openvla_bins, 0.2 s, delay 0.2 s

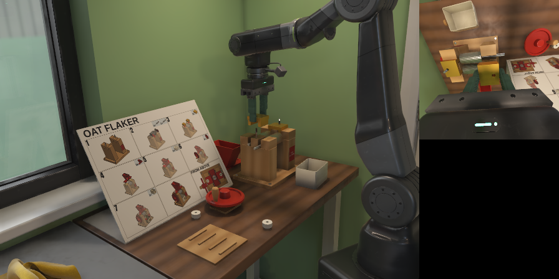R 151 -73 1173, 5 95 30, -68 26 -69, 44. Base. Camera 503, -5 -95 -30

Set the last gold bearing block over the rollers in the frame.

129 128 129 128 128 128 78 128 128 128
